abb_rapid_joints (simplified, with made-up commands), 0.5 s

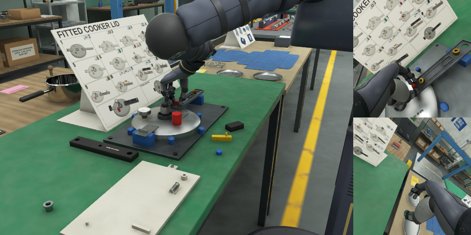R joints 86 102 -79 124 -101 62 -154, 419 -436 312, 0 0 -100, 100 0 0, 40, tips 15 19 124, 24 75 125, 6 74 125, -10 40 66, -21 39 60. L joints 59 50 -95 121 20 -72 87, 461 164 73, 0 0 -100, -100 -2 0, 17, tips 15 -31 124, 23 -62 125, 6 -63 125, -10 -41 65, -22 -39 58. Torso joints 817. Camera -139 1005 457, 53 -75 -39, -82 -58 -1
T_ROB_R: MoveAbsJ [86.4,101.9,-79.0,124.3,-100.7,61.6,-154.0], v10, fine, tool0;
T_ROB_R: g_MoveTo 40.1;
T_ROB_R: Set_thumb [15.0,19.2,124.3];
T_ROB_R: Set_index [24.0,74.5,125.5];
T_ROB_R: Set_middle [5.8,74.2,125.2];
T_ROB_R: Set_ring [-9.6,40.0,65.9];
T_ROB_R: Set_little [-21.1,38.8,59.7];
T_ROB_L: MoveAbsJ [59.4,49.7,-94.8,120.7,19.9,-71.5,87.4], v10, fine, tool0;
T_ROB_L: g_MoveTo 17.0;
T_ROB_L: Set_thumb [15.0,-30.6,124.3];
T_ROB_L: Set_index [23.4,-62.3,124.9];
T_ROB_L: Set_middle [6.0,-62.8,125.2];
T_ROB_L: Set_ring [-10.0,-40.6,64.8];
T_ROB_L: Set_little [-21.9,-39.4,57.8];
Set_torso [816.5];

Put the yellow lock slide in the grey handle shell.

T_ROB_R: MoveAbsJ [86.4,101.9,-79.0,124.4,-100.6,61.7,-154.0], v10, fine, tool0;
T_ROB_R: g_MoveTo 40.7;
T_ROB_R: Set_thumb [15.2,18.8,124.3];
T_ROB_R: Set_ring [-9.7,40.0,65.4];
T_ROB_R: Set_little [-20.8,38.8,59.7];
T_ROB_L: MoveAbsJ [62.6,52.8,-94.7,124.5,23.5,-69.1,81.9], v40, fine, tool0;
T_ROB_L: g_MoveTo 26.8;
T_ROB_L: Set_thumb [15.0,-24.9,124.3];
T_ROB_L: Set_index [23.5,-68.2,124.9];
T_ROB_L: Set_middle [6.0,-68.3,125.2];
T_ROB_L: Set_ring [-10.1,-40.6,65.4];
T_ROB_L: Set_little [-20.9,-39.2,59.6];
